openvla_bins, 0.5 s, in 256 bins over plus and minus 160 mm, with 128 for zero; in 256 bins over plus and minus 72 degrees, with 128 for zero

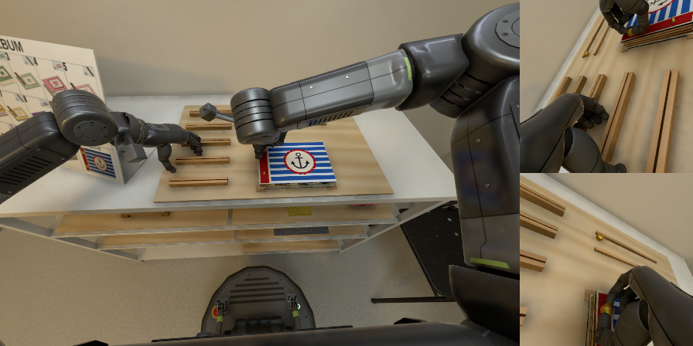R 9 -62 496, -1 57 82, 32 -78 54, 4, tips 18 33 106, 18 60 108, 7 45 63, -10 42 56, -22 42 51. L -210 -36 489, -1 56 83, -67 61 -42, 68, tips 15 -6 124, 21 -88 125, 5 -89 125, -13 -89 122, -27 -92 108. Base. Head -3 47. Camera 1267, 1 -57 -82

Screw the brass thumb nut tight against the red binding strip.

128 127 129 129 85 65 28 128 120 129 126 137 130 128 127 129 128 127 128 128 128 128 128 128 128 128 128 128 183 128 128 128 128 128 128 128 128 128 128 128 128 128 128 128 128 128 128 128 128
